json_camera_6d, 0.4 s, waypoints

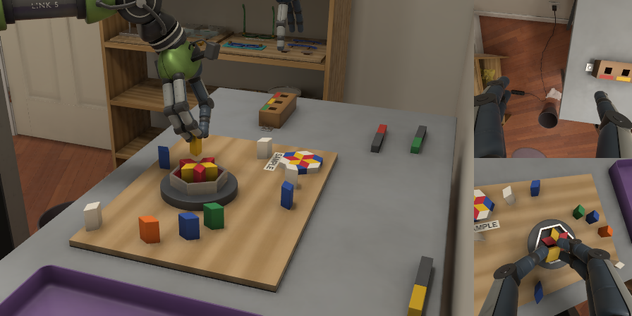R -66 -48 963, 26 97 2, -50 15 -85, 12, tips 0 -15 145, 12 14 146, -12 14 147. L 129 -306 1438, 9 88 47, -34 47 -81, 126, tips 0 75 145, 12 -74 147, -12 -74 147. Camera 491, 0 -90 -43
{"right": {"position": [-0.066, -0.048, 0.963], "rotation": [0.826, -0.210, -0.523, -0.501, 0.152, -0.852], "gripper": 0.012, "thumb": [0.000, -0.015, 0.145], "index": [0.012, 0.014, 0.146], "middle": [-0.012, 0.014, 0.147]}, "left": {"position": [0.129, -0.306, 1.438], "rotation": [0.937, 0.083, -0.340, -0.338, 0.471, -0.815], "gripper": 0.126, "thumb": [0.000, 0.075, 0.145], "index": [0.012, -0.074, 0.147], "middle": [-0.012, -0.074, 0.147]}}

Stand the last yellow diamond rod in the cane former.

{"right": {"position": [-0.066, -0.037, 0.968], "rotation": [0.826, -0.210, -0.524, -0.501, 0.152, -0.852], "gripper": 0.009, "thumb": [0.000, -0.013, 0.145], "index": [0.012, 0.015, 0.146], "middle": [-0.012, 0.011, 0.146]}, "left": {"position": [0.130, -0.306, 1.437], "rotation": [0.937, 0.082, -0.341, -0.338, 0.472, -0.815], "gripper": 0.126, "thumb": [0.000, 0.075, 0.145], "index": [0.012, -0.074, 0.147], "middle": [-0.012, -0.074, 0.147]}}
